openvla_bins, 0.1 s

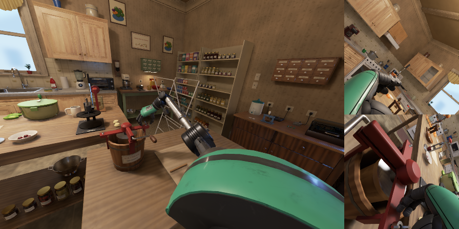R -172 57 754, -20 73 65, -93 6 -35, 47, tips 15 16 124, 23 77 125, 7 78 125, -10 40 66, -21 39 59. L -570 119 -24, -44 -42 79, 83 13 54, 96, tips 15 12 123, 21 -106 124, 4 -106 125, -13 -107 122, -28 -104 102. Base. Head -60 18. Camera 1386, 7 -93 -35

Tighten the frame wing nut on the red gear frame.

128 128 128 128 128 128 118 129 131 128 128 126 128 128 126 128 128 128 128 128 128 128 128 128 128 128 128 128 255 128 128 128 128 128 128 128 128 128 128 128 128 128 128 128 128 128 128 128 128
